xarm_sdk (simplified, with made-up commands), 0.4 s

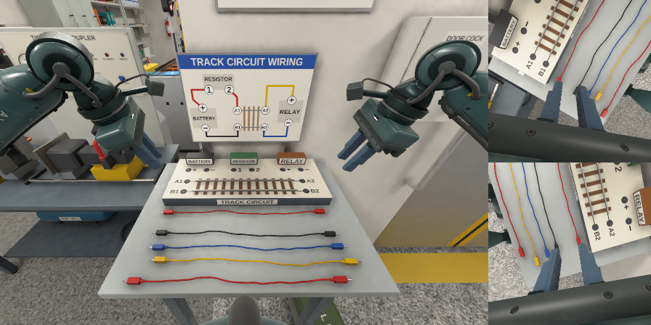R 453 -230 1072, 16 29 -94, 99 -4 16, 26. L 448 196 1079, 24 -22 -94, -94 -28 -18, 22. Base. Head 0 37. Camera 116 0 1318, 80 0 -60, 0 -100 0
right.set_servo_cartesian([452.7, -229.7, 1071.9, 170.3, -17.0, 90.6])
right.set_gripper_position(203)
left.set_servo_cartesian([447.8, 195.7, 1079.0, -169.3, -15.9, -76.5])
left.set_gripper_position(168)
base.move(0.0, 0.0, 0.0)
head.move(0.0, 36.9)

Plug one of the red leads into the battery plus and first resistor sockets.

right.set_servo_cartesian([477.7, -219.9, 1013.5, 173.7, -0.1, 89.8])
left.set_servo_cartesian([475.6, 203.1, 1016.3, -171.5, 1.2, -79.7])
